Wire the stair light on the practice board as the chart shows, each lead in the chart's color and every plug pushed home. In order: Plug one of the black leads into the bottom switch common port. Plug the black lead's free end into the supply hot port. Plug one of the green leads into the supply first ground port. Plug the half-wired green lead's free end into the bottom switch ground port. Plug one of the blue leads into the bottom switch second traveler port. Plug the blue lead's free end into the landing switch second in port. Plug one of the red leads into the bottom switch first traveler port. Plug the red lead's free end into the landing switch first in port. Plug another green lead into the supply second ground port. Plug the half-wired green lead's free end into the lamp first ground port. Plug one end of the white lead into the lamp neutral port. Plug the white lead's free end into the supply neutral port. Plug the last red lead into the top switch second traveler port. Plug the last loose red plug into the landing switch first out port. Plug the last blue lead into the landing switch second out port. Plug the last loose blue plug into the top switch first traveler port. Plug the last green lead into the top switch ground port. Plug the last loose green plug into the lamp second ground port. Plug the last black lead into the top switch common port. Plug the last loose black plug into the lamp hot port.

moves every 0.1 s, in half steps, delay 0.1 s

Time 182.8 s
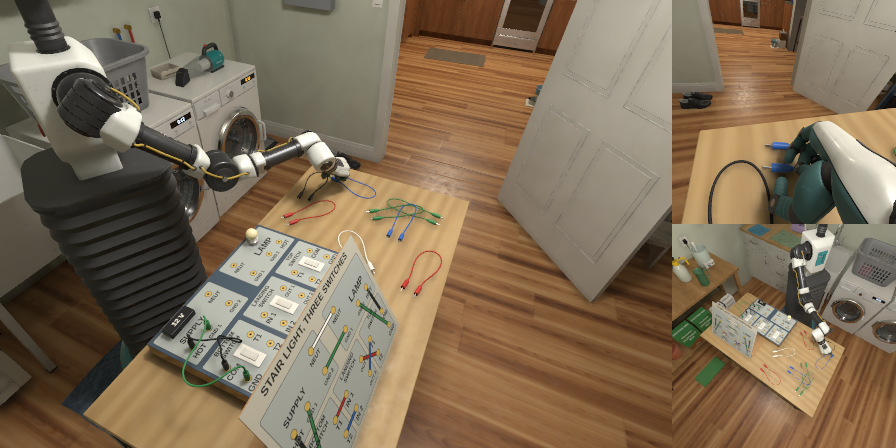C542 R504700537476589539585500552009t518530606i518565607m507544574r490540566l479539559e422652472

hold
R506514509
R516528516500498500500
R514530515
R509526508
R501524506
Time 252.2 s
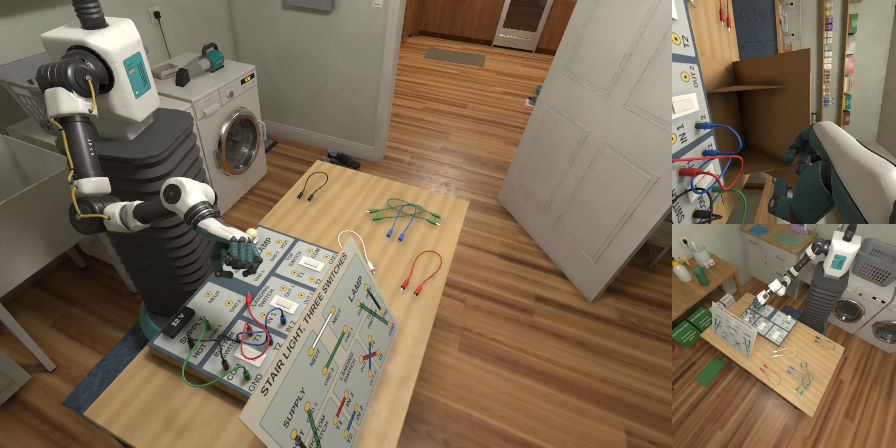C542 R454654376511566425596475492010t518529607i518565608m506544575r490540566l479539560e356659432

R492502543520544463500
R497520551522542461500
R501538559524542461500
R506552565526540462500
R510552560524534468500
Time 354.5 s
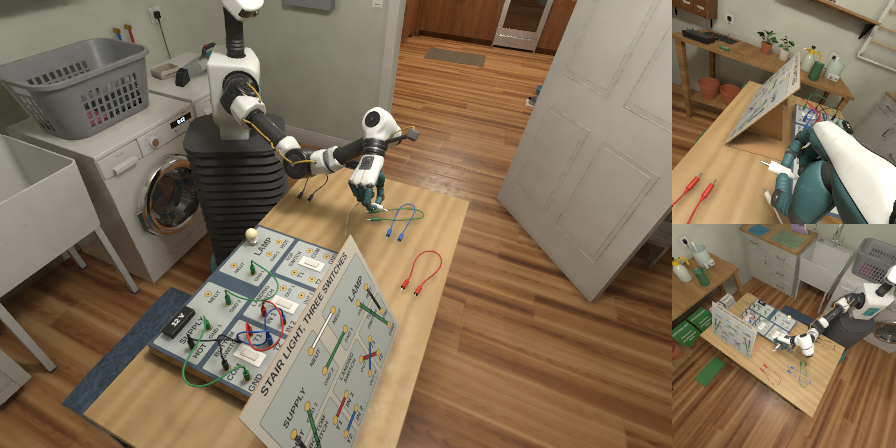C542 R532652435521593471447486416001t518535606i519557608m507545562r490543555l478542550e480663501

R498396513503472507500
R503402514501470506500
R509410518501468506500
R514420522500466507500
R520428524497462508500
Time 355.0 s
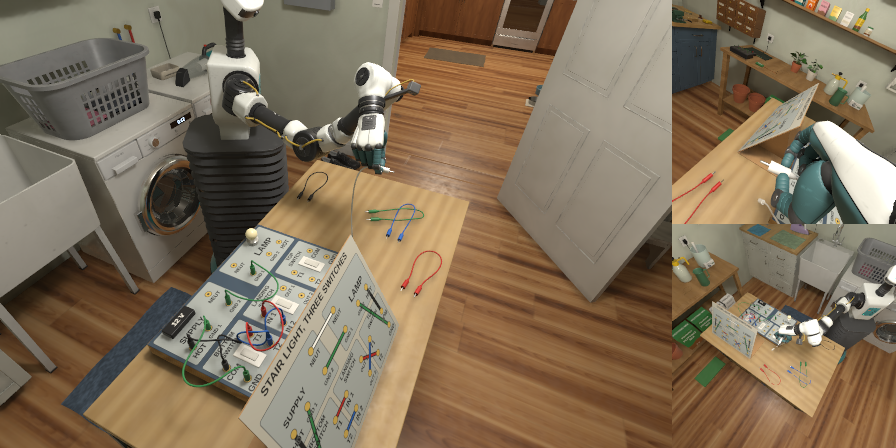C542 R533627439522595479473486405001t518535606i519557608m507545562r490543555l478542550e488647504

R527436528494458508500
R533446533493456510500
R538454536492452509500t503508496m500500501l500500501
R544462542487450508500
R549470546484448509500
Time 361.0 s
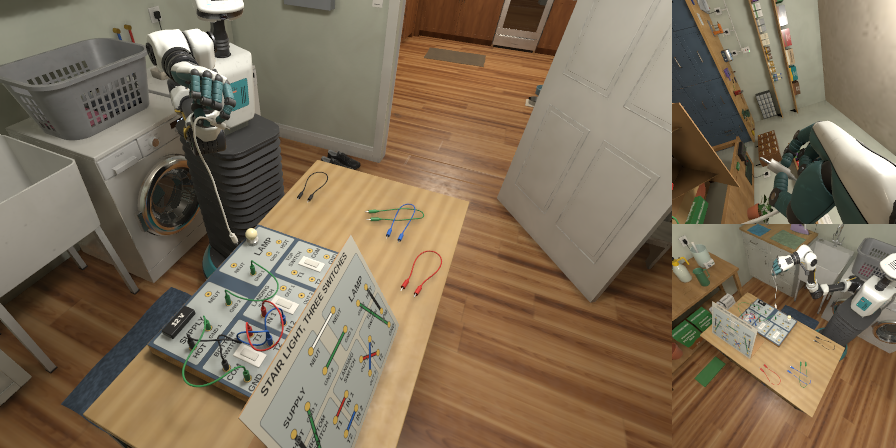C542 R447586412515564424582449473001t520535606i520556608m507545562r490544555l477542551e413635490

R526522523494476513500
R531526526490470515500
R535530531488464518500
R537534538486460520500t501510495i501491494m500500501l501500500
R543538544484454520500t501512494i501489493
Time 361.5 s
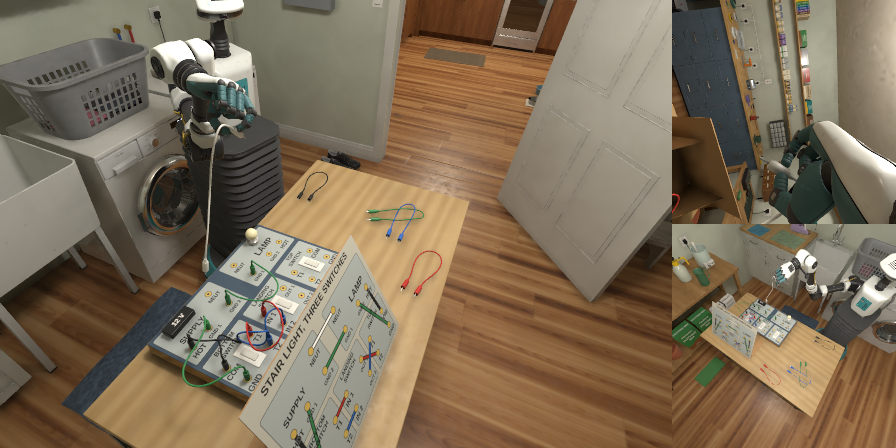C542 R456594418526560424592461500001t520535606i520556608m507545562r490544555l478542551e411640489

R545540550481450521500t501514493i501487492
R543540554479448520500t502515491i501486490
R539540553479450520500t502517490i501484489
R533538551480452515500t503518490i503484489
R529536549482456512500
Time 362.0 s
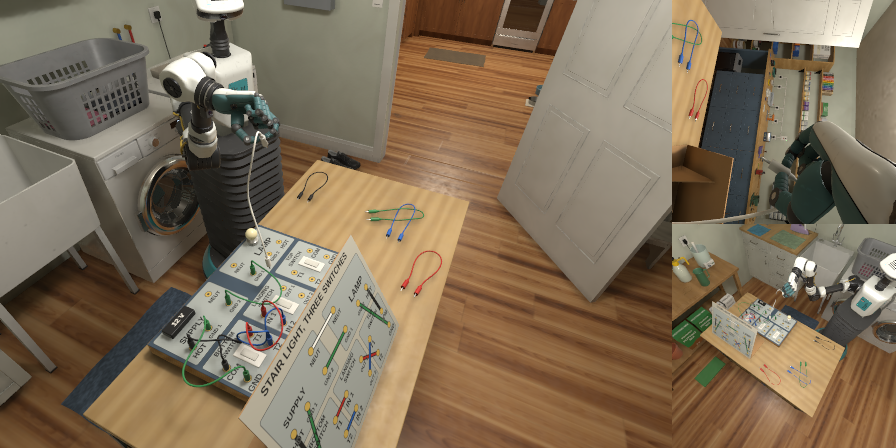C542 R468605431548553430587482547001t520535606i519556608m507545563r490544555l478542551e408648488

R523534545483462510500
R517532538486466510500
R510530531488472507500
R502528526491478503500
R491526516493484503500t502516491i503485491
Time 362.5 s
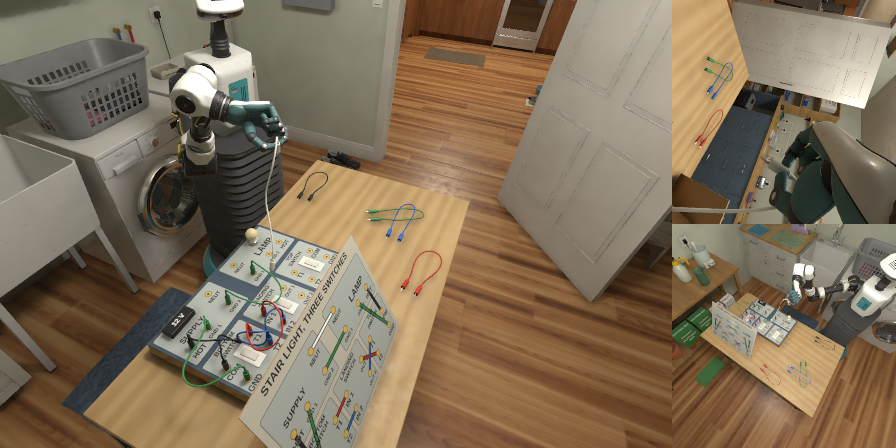C542 R473615441565548441569497573001t520535606i519556608m507545563r490544555l478542551e404654488

R482524505496488502500t501511494i502489494m500500499
R470526494t501507496i501493496l500500499
R461528486
R455530481
R450534478l501500501
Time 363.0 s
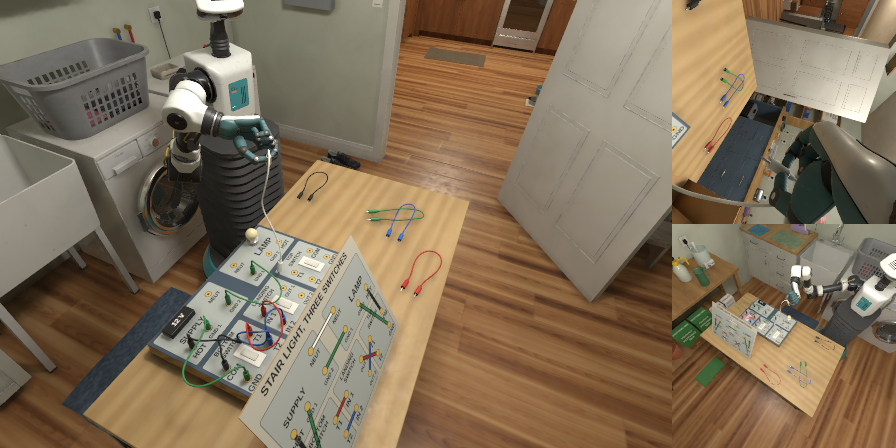C542 R466623439568547444564499577001t520535606i518556608m507545562r490544555l478542550e393659486

R444540476
R440546474
R440554474
R442560472
R445568474
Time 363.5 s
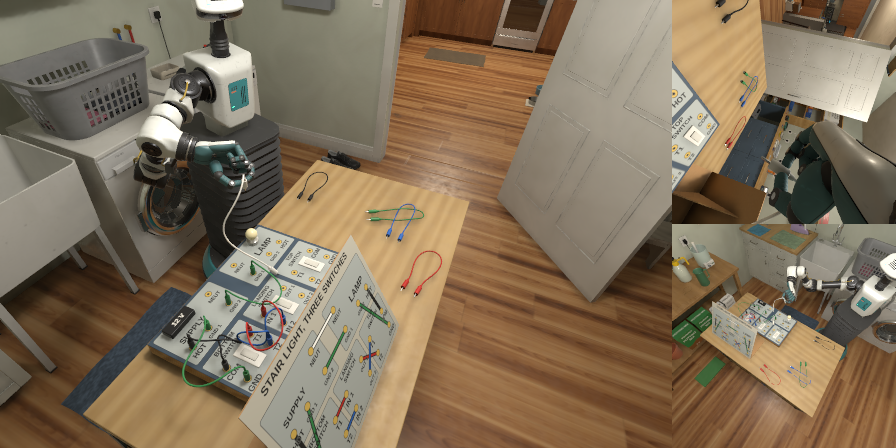C542 R451636431568547444564499577001t520535606i518556608m507545562r490544555l478542551e370662486

R451572479
R458580483
R466582486
R475580487
R482578490
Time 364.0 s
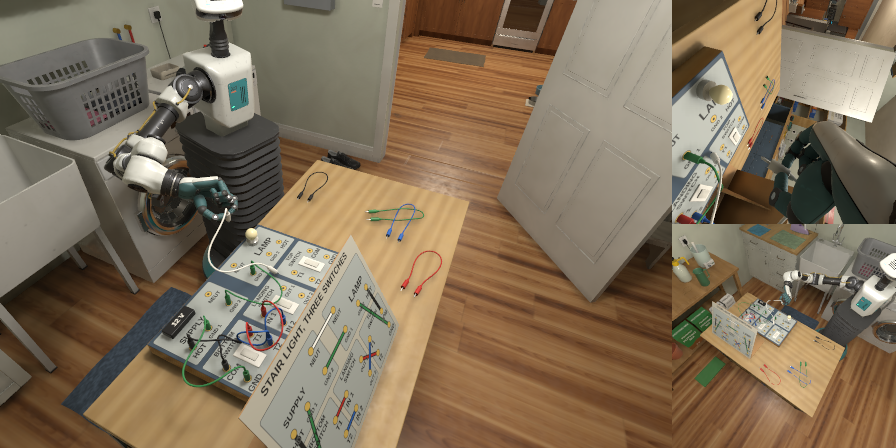C542 R439658425568547444564499577001t520535606i518556608m507545562r490544555l478542551e348661490

R488572492
R493566493
R496554495
R499546497
R501536498
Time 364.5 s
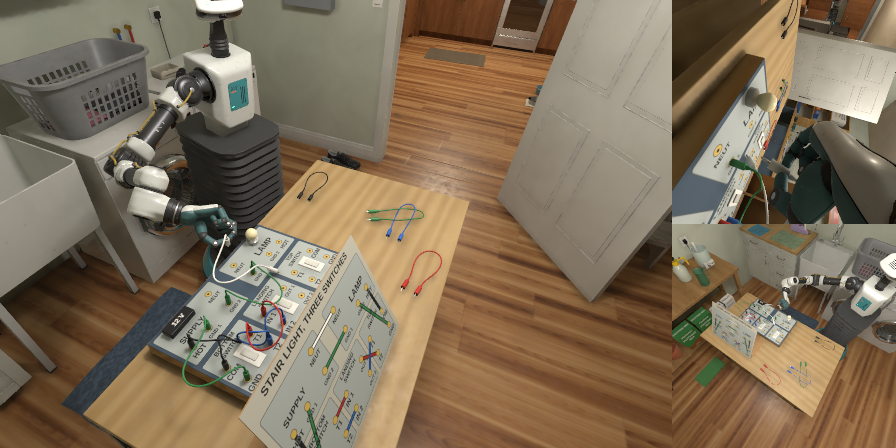C542 R437676422568547444564499577001t520535606i518556608m507545562r490544555l478542551e345665493

R503526499
R504514501
R504508501
hold
hold
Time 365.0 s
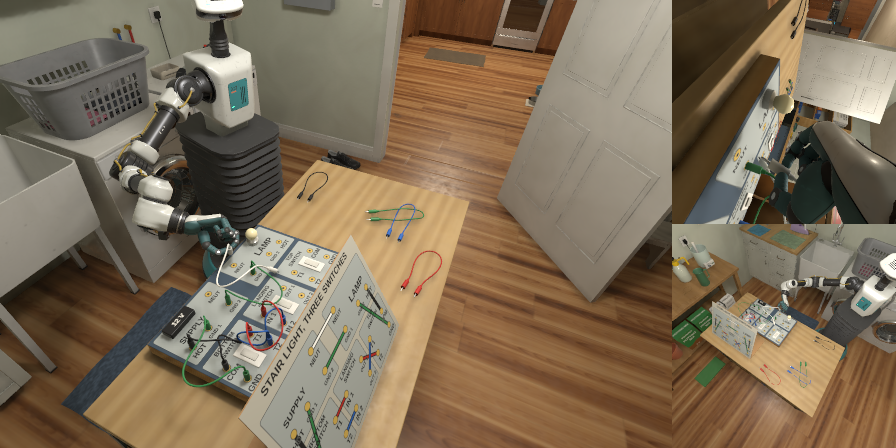C542 R438683421568547444564499577001t520535606i518556608m507545562r490544555l478542551e347669494

hold
hold
R501490503
R501484503
R502476504
R503470507498498499500
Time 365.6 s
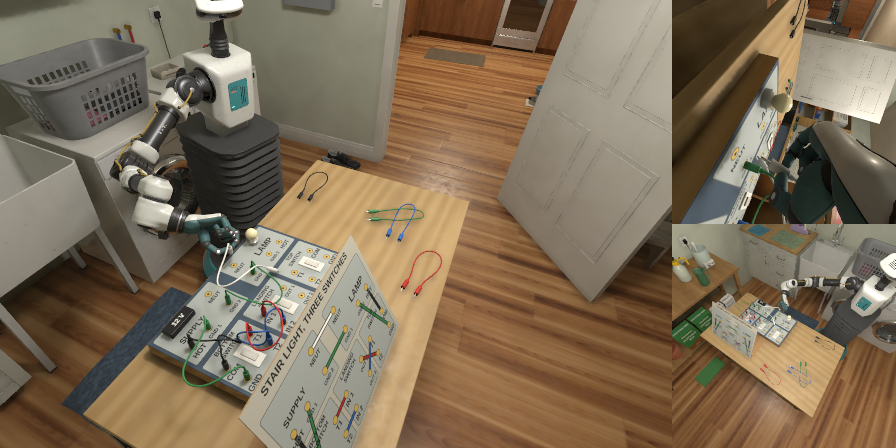C542 R438681421568547444564499577001t520535606i518556608m507545562r490544555l478542551e348668494

R506460509498494499500t499508496m500500501
R510452510497494498500
R514444512498492496500
R515436513498490496500
R519426515498488496500
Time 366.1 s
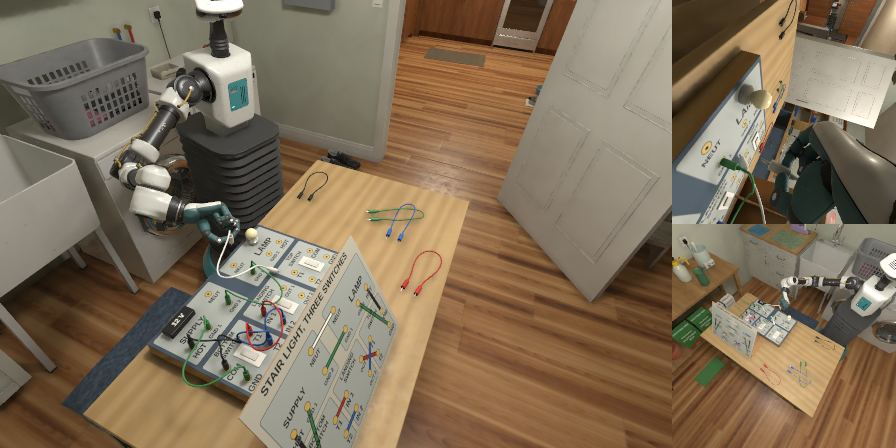C542 R440671423572545447560500580001t519535606i518557608m507545563r490544555l478542551e350666492

R521420515498488496500
R525414517496486495500
R527412521497484493500
R529412522497484493500
R529412522496484495500
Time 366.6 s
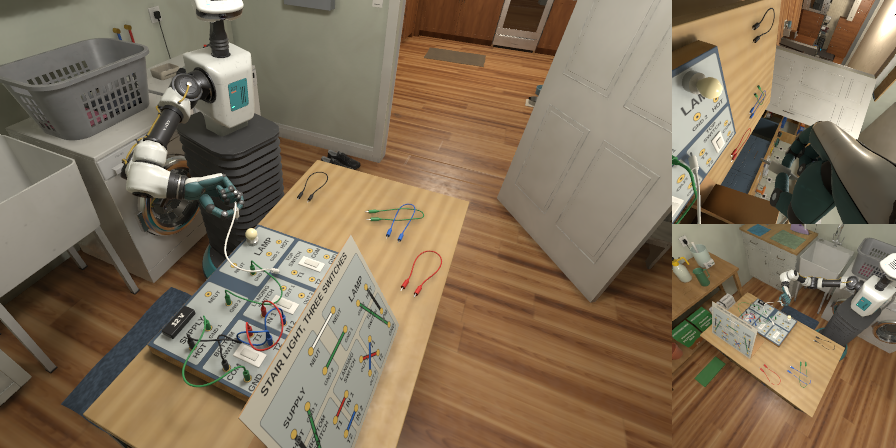C542 R447650427580541455550499587001t519535606i518557608m507545563r490544555l478542551e361662487

R529412522495484494500
R527414521496484492500
R525420520497484493500
R524426519498486496500
R520436516498488496500
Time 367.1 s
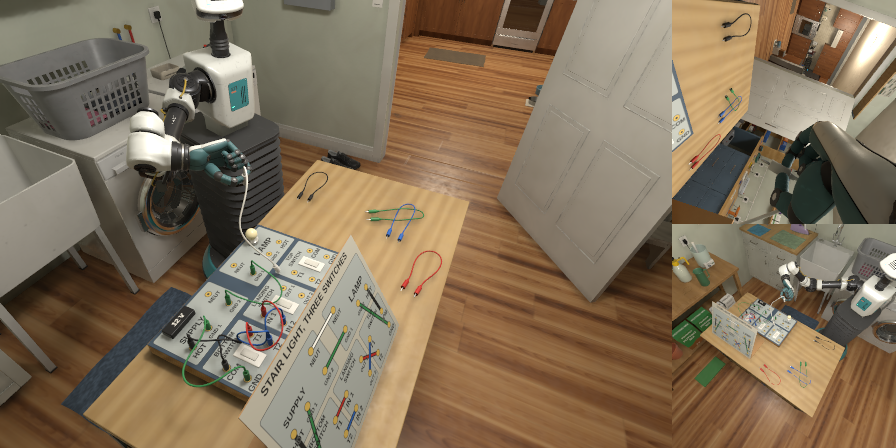C542 R454628432588534467536499593001t519535606i518557608m507545563r490544555l478542551e378653483

R517444514498490496500
R514454512497492498500
R512460511497494498500
R510470510499496497500
R506476509499496497500
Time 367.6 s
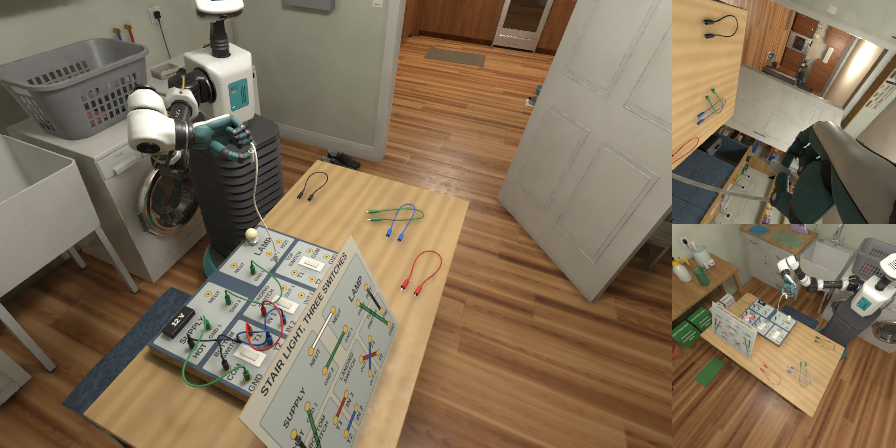C542 R459615435591532474527500596001t519535606i518557608m507545563r490544555l478542551e388643482

R503486507
hold
R499496504
hold
hold
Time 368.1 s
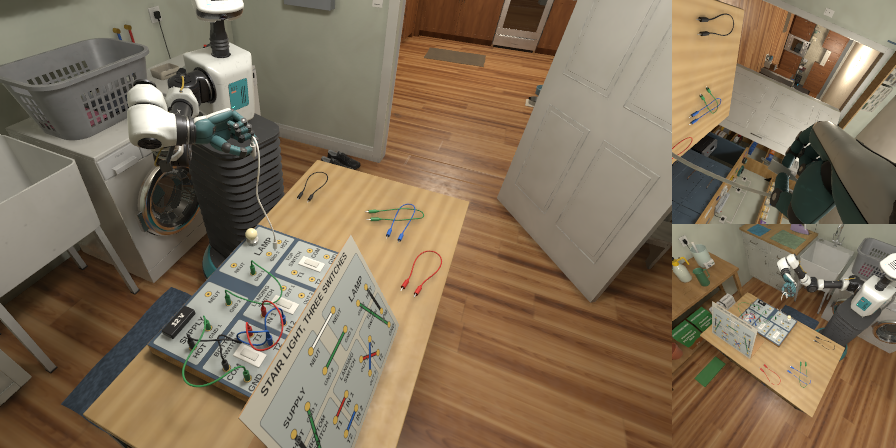C542 R460612436592530476525500597001t519535606i518557608m507545563r490544555l478542551e390641482

R499498504
Re496496502
R501498503e493492503
Re489488505
R499500504e488486507
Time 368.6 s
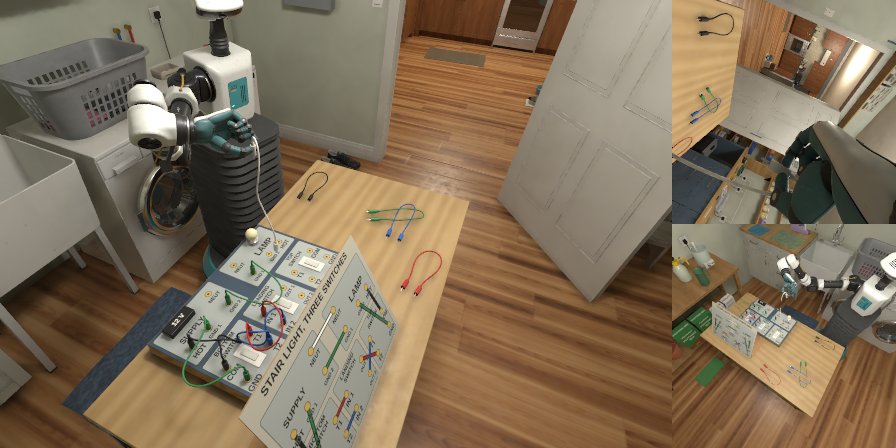C542 R460612436592530476525500597001t519535606i518557608m507545563r490544555l478542551e389641483

Re487484505
Re485482507
Re485480507
Re487480508
R499498504e488480507
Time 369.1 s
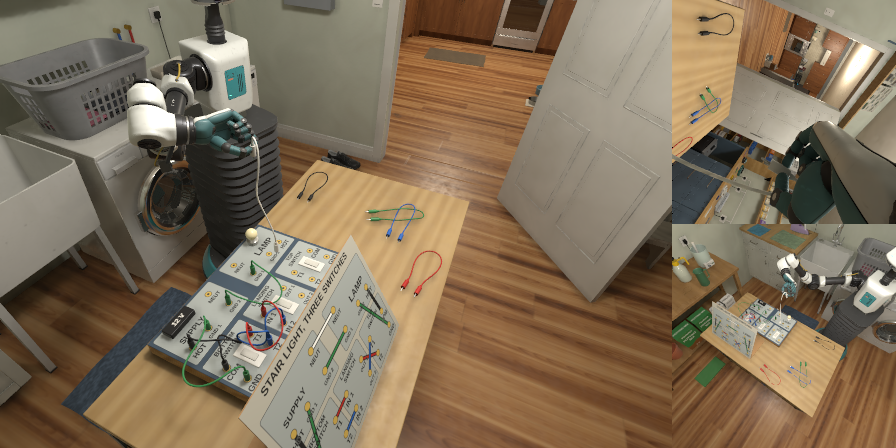C542 R460612436592530476525500597001t519535606i518557608m507545563r490544555l478542551e386637484

Re489482505
R499496504e491482506
Re493486503
R499494504
hold
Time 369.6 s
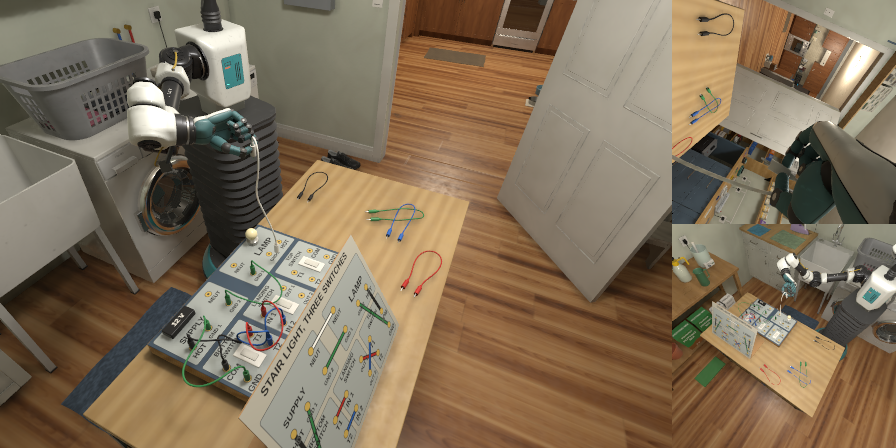C542 R460612436592530476525500597001t519535606i518557608m507545563r490544555l478542551e383633486

hold
hold
hold
hold
hold
B500499501
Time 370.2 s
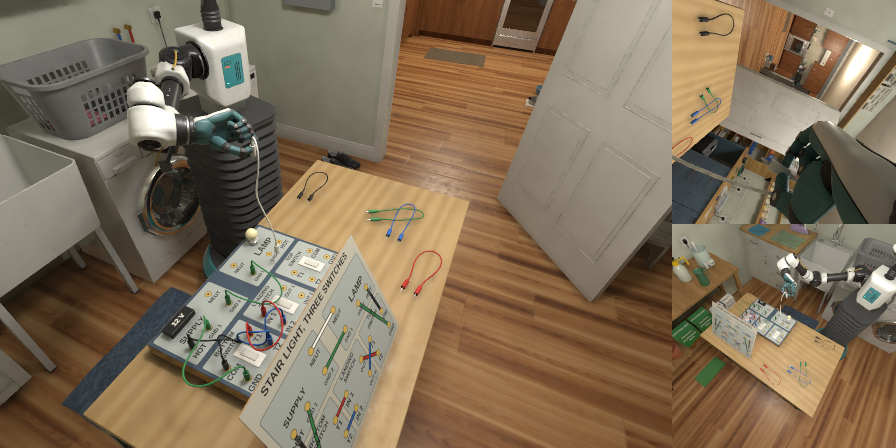C542 R460612436592530476525500597001t519535606i518557608m507545563r490544555l478542551e383633486

R500496507 B499497502
R500496507500502500500 B499496502
R497496508 B499495503
R497494508 B499494504
R500494510500502500500 B499493505
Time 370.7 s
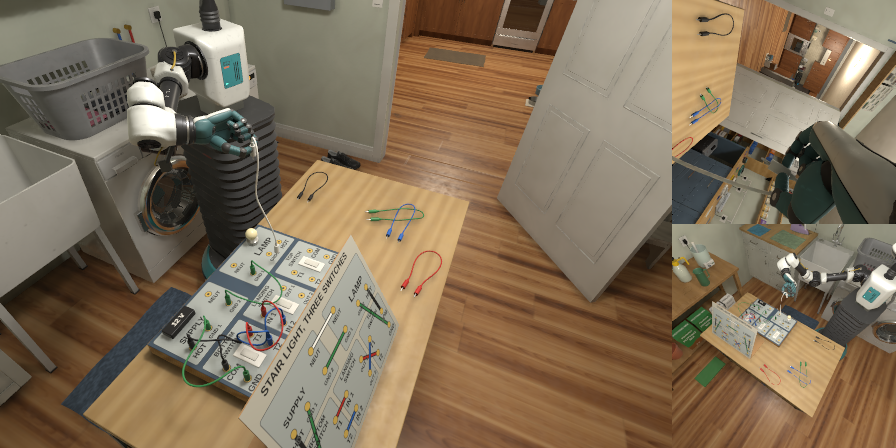C542 R460612436592531476526500597001t519535606i518557608m507545563r490544555l478542551e382634485

R500496510 B499493505
R499496512500502500500 B499492506
R499496512498502499500 B498490506
R499494512498504499500 B498489507
R498496513 B498489508
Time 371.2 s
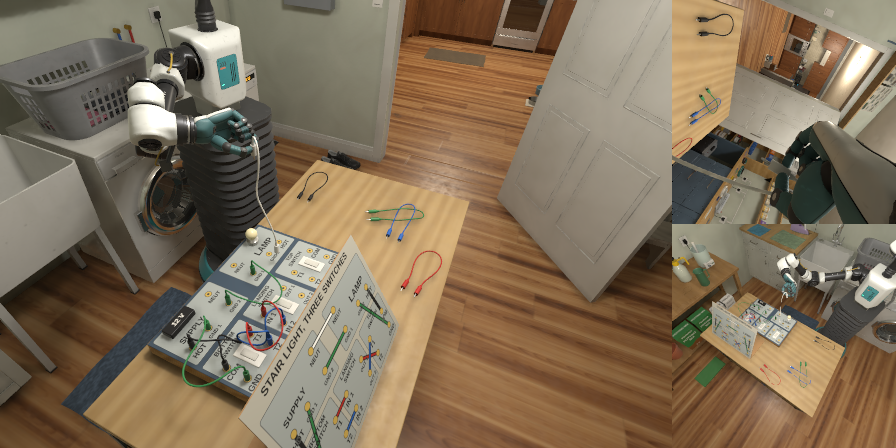C542 R460612436592530476525500597001t519535606i518557608m507545563r490544555l478542551e379636482

R500496514500502500500 B498488508
R503496514500504500500 B498487508
R500496514 B498486509
R500496514500504500500 B498486510
R497496515500504500500 B498486510
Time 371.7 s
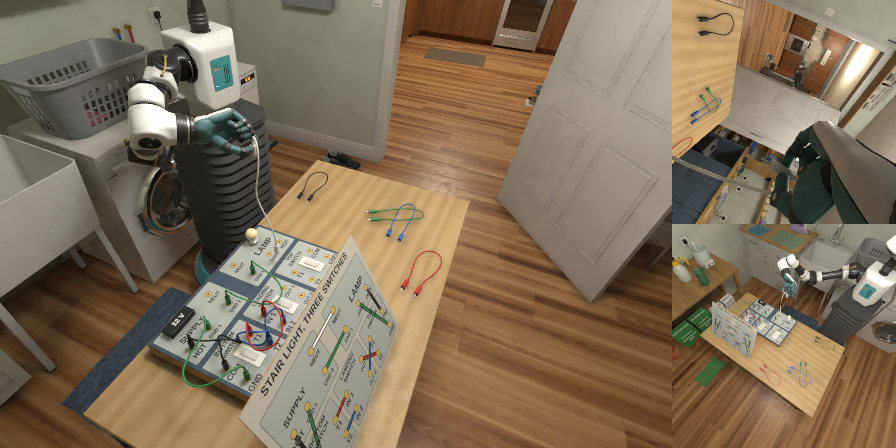C542 R460612436592530476525500597001t519535606i518557608m507545563r490544555l478542551e375638478

R500496517500504500500 B498485510
R500496517500504500500 B497484511
R499496516500504500500 B497484511
R499496516498504499500 B497484511
R500496517498504499500 B498483511
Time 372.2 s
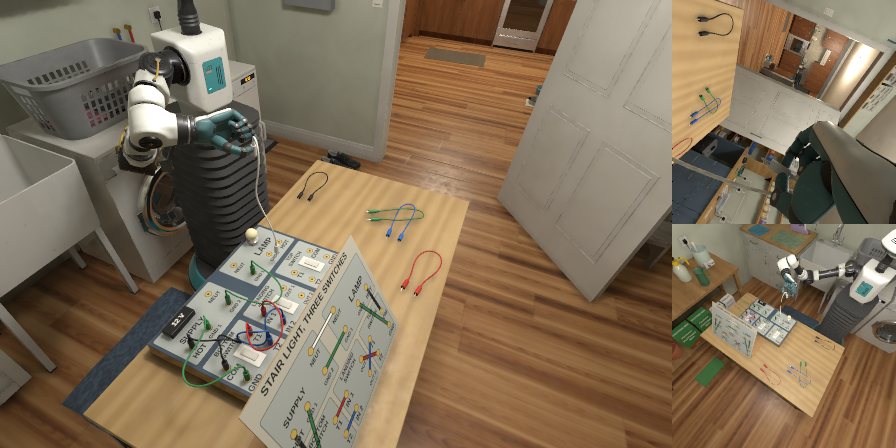C542 R460612436592531476525500597001t519535606i518557608m507545563r490544555l478542551e370641472

R500496517500504500500 B498483511
R500496517500504500500 B497483511
R500496517500504500500 B497483512
R498494518500506500500 B497483512
R500496517 B497483511
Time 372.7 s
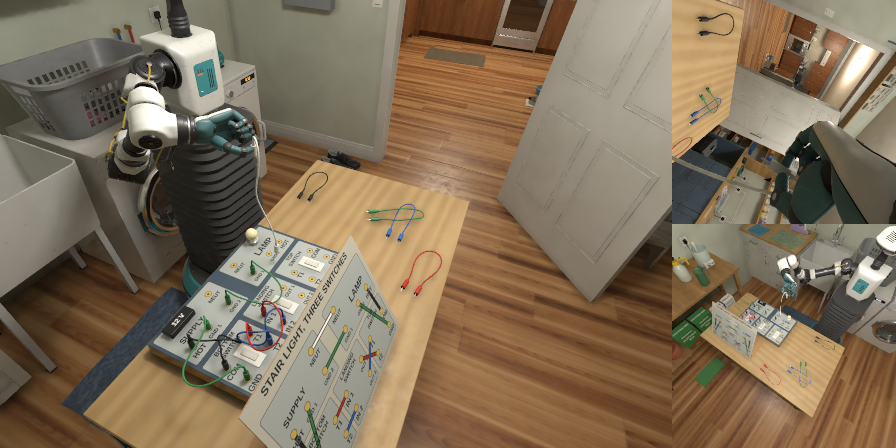C542 R460612436592530476525500597001t519535606i518557608m507545563r490544555l478542551e365643465

R500496517500504500500 B497483511
R499496516500504500500 B498484511
R500496517500504500500 B498484511
R500496517500504500500 B498484511
R500496517500504500500 B497484511
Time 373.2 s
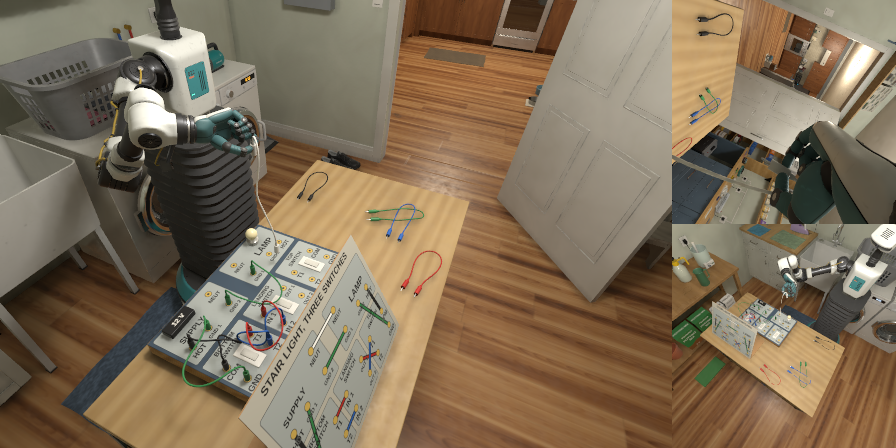C542 R460612436592531476525500597001t519535606i518557608m507545563r490544555l478542551e362645458

R498496513498504499500 B497485510
R497496515498504499500 B498486509
R500496517500504500500 B498487509
R503498514500504500500 B498487509
R501496513 B498488509
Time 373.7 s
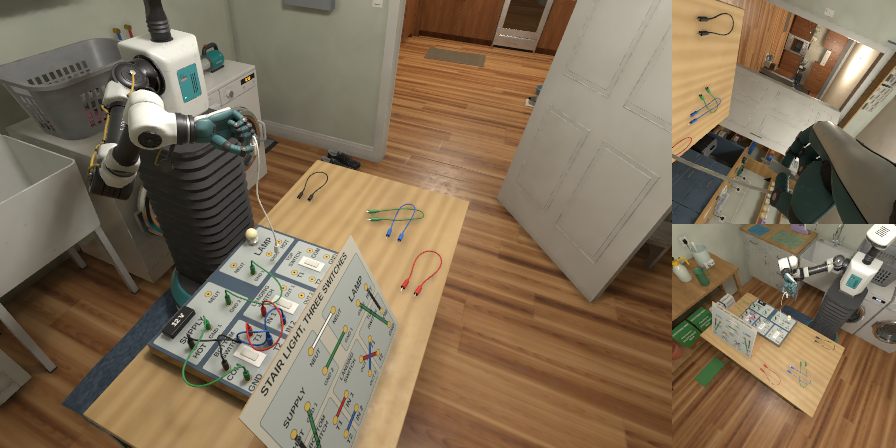C542 R460612436592530476525500597001t519535606i518557608m507545563r490544555l478542551e359647451

R498496511500502500500 B498489508
R499496512500504500500 B498489507
R498496513 B498490506
R499496512500502500500 B499491506
R500496510 B499492505
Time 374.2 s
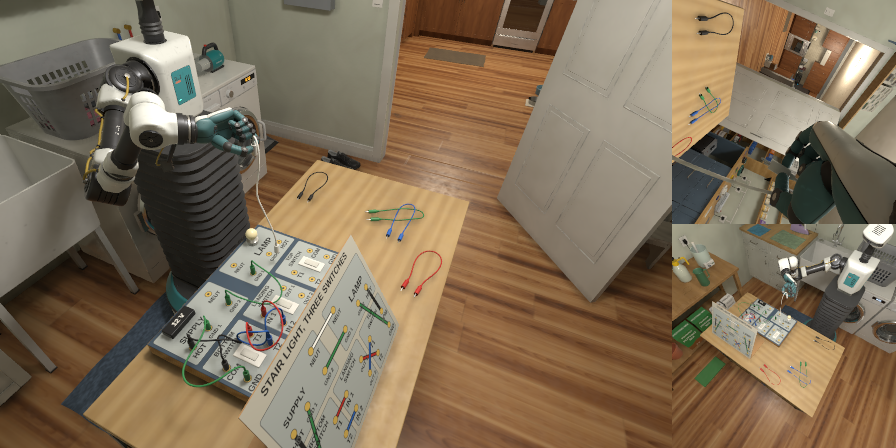C542 R460612436592530476525500597001t519535606i518557608m507545563r490544555l478542551e358648446

R502496508500502500500 B499494504
R500496507 B499495504
R499494509 B499495504
B499496503
R498496506 B500497501
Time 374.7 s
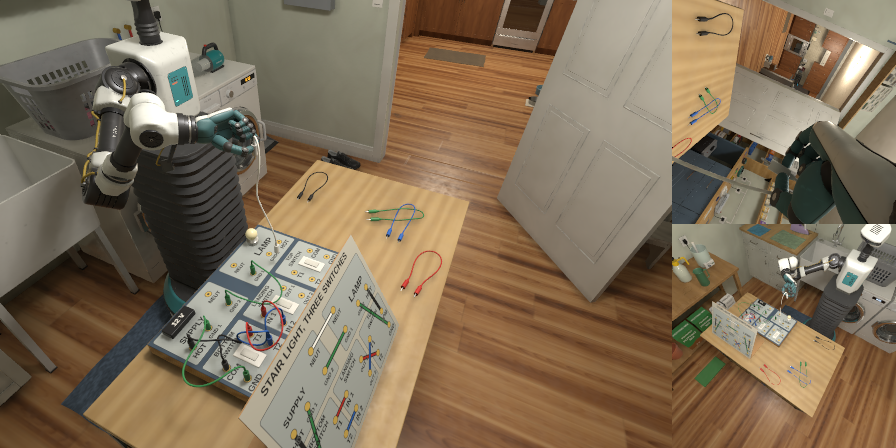C542 R461612437592531476525500597001t519535606i518557608m507545563r490544555l478542551e358648444

hold
B500500501
R502496504499502502500
R499496504
hold
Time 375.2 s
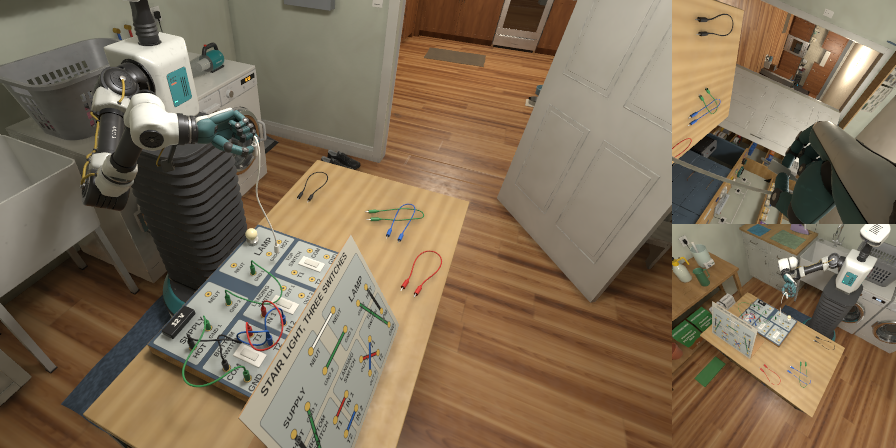C542 R461612437592531476525500597001t519535606i518557608m507545563r490544555l478542551e358649443

hold
hold
hold
hold
R503496507500496500500
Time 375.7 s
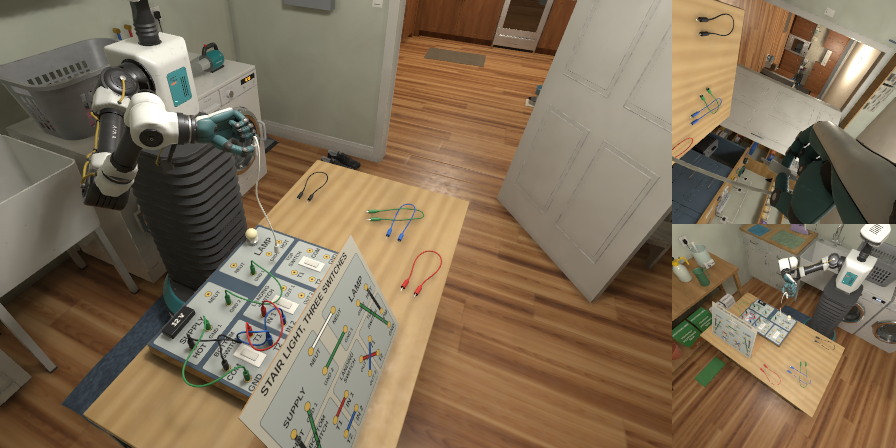C542 R461612436592531476525500597001t519535606i518557608m507545563r490544555l478542551e358649443

R506496509499492497500
R510498510499486497500
R515500510499482497500
R520500514499478497500
R523500516501472496500
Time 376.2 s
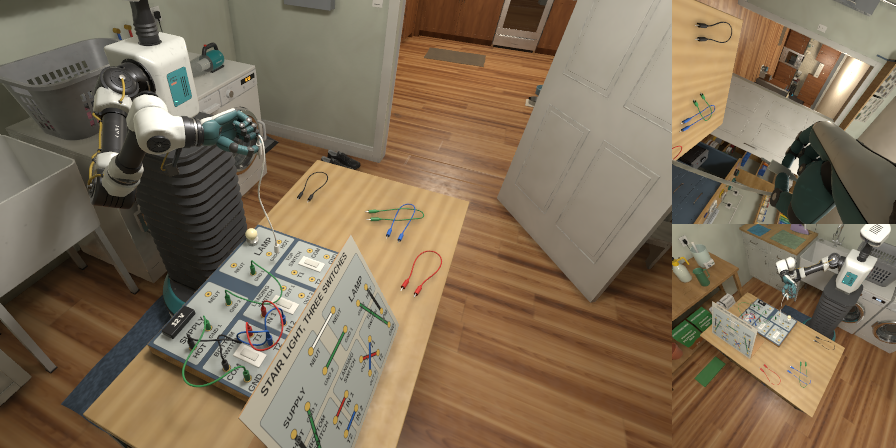C542 R464612438595529486514500599001t519535606i518557608m507545563r490544555l478542551e362649444

R523502516501472496500
R523506516501472496500
R521508515499472494500
R521510515499472494500
R517512511499476497500
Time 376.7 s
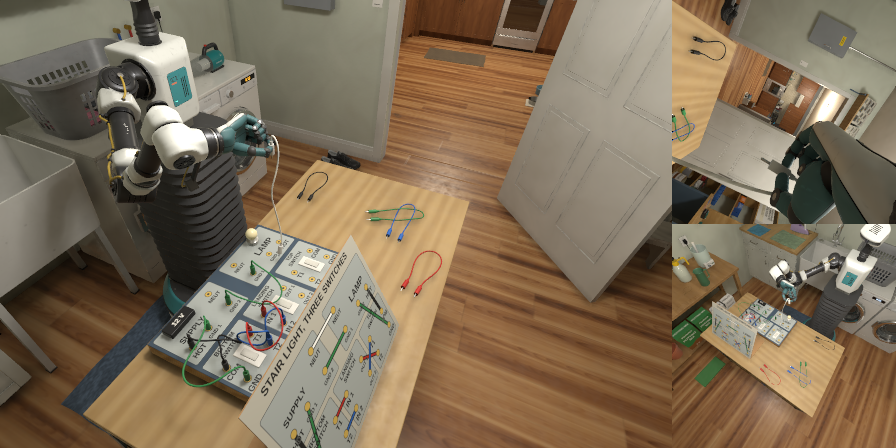C542 R470615443596525512488500599001t519535606i518557608m507545563r490544555l478542551e375647447

R509512508501480498500
R496514502500486500500
R487514498499492502500
R474516492498496503500
R467520487498498503500
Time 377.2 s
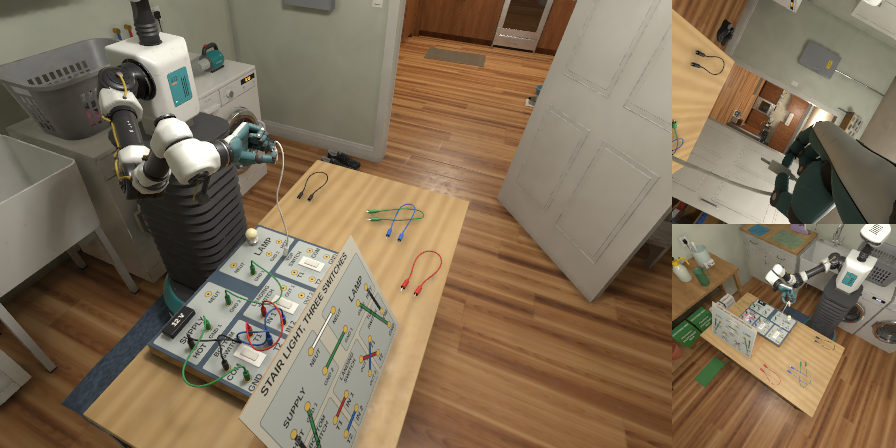C542 R470619443594524525474500597001t519535606i518557608m507545563r490544555l478542551e380645449

R461522483498500506500
R456526482498500506500
R449528482497502508500
R448530481499502509500
R446534480499504509500
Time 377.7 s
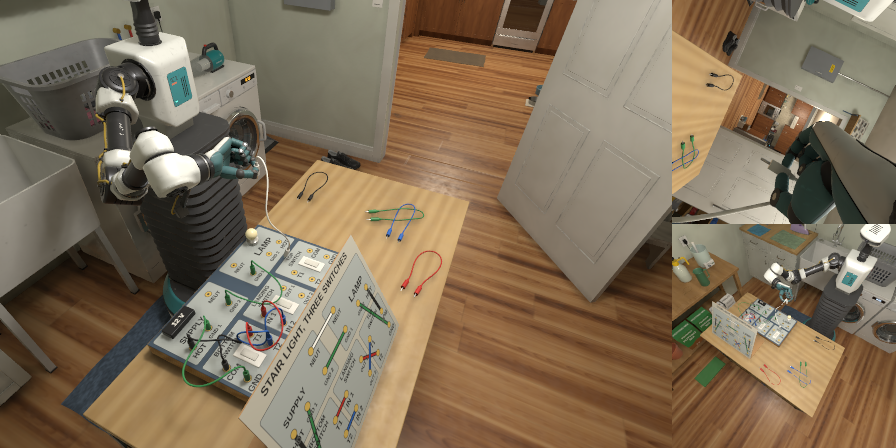C542 R459627438592530524475500597001t519535606i518557608m507545563r490544555l478542551e369647445

R446542480498504511500
R448546484498506511500
R452550484499508509500
R456556487499512509500
R459560489499514509500
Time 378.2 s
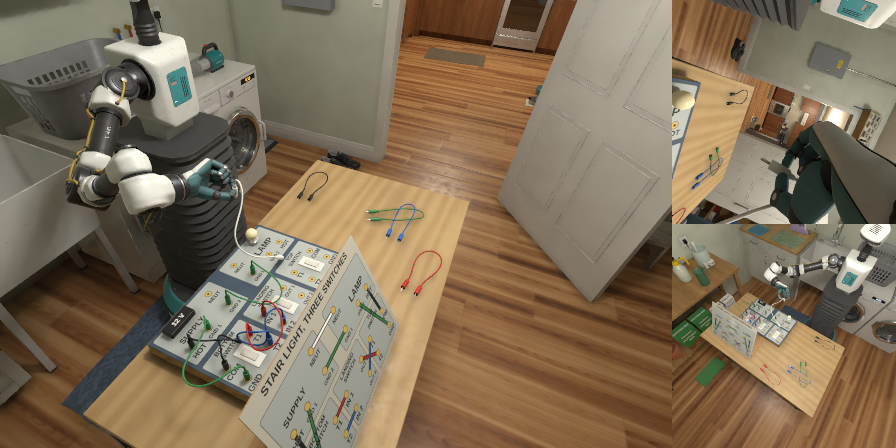C542 R445641431591538518481499598001t519535606i518557608m507545563r490544555l478542551e350647442

R465562491499516509500
R471564492497516508500
R477566491498518506500
R481566492499520504500
R488566492499520504500
